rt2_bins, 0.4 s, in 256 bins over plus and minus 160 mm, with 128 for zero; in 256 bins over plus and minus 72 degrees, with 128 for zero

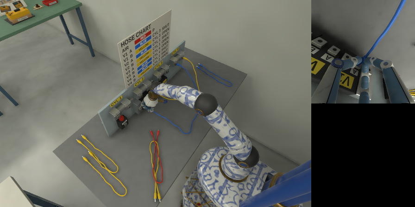R 681 -14 71, 30 0 -95, -11 99 -3, 6, tips 0 -12 145, 7 7 144, -4 9 142. Base. Camera 191 523 1042, 38 -48 -79, -79 -62 0

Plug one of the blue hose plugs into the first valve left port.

0 126 129 139 129 122 124 227 128 122 129 134 132 129 122 131 130 128 128 128
